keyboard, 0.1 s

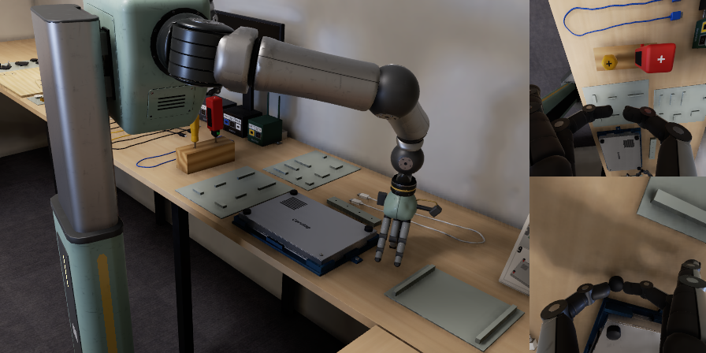R 349 730 1186, 0 100 -1, -40 -1 -92, 16, tips 0 -19 129, 23 94 137, 0 14 130, -23 97 134. L -169 496 1646, 0 100 0, 86 0 51, 12, tips 0 16 129, 23 -103 129, 0 -14 130, -23 -103 129. Base. Camera 1532, 1 42 91, 100 -2 0

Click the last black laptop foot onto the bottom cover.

R> r4 x4
